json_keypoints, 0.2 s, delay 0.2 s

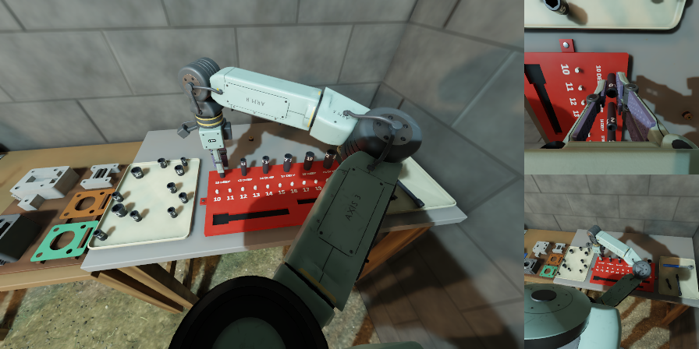R 661 48 66, 0 0 -100, 100 -2 0, 14. Base. Camera 235 -12 459, 68 -11 -73, -16 -99 0
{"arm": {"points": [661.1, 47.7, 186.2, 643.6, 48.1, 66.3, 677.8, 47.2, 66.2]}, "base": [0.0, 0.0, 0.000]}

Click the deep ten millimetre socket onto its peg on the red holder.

{"arm": {"points": [661.0, 47.7, 187.2, 632.5, 48.4, 67.3, 688.9, 47.0, 67.1]}, "base": [-0.2, 0.2, 0.000]}
